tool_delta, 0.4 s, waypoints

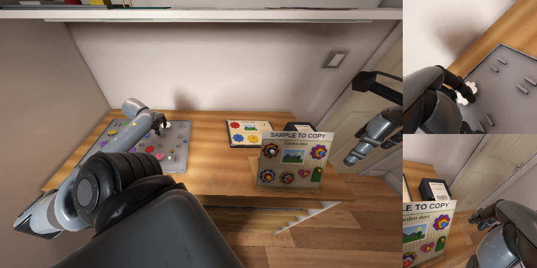R 360 235 197, 0 100 0, 81 0 59, 96, tips 17 -13 122, 29 106 123, 6 107 125, -18 107 121. L -213 478 522, -1 100 2, -17 2 -99, 27, tips 17 -16 124, 26 -76 125, 6 -44 75, -13 -40 66. Base. Head 54 44. Camera 535, 0 70 71, 100 0 0

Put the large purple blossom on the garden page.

R500500500500500500500 L393605501498500460499t500500500i501500500m500500499r500500500 B500500500
